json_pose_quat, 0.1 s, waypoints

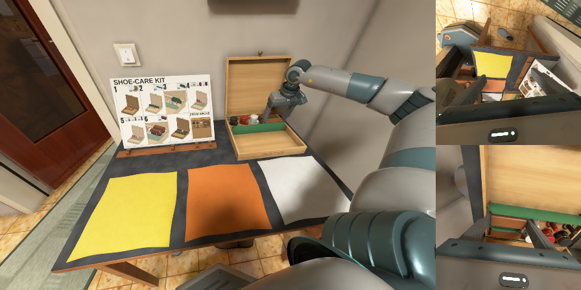R 586 -575 57, 25 -8 -97, 30 95 0, 97. L 566 336 282, 1 -50 -87, 100 1 0, 128. Head -26 41. Camera 130 -37 460, 67 -33 -66, -43 -90 0
{"right": {"position": [0.586, -0.575, 0.057], "rotation": [0.129, 0.150, 0.980, -0.019], "gripper": 0.097}, "left": {"position": [0.566, 0.336, 0.282], "rotation": [0.183, 0.678, 0.688, -0.182], "gripper": 0.128}, "head": [-0.450, 0.721]}

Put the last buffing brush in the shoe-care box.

{"right": {"position": [0.586, -0.575, 0.048], "rotation": [0.132, 0.150, 0.980, -0.019], "gripper": 0.086}, "left": {"position": [0.566, 0.337, 0.282], "rotation": [0.184, 0.678, 0.688, -0.183]}, "head": [-0.444, 0.722]}
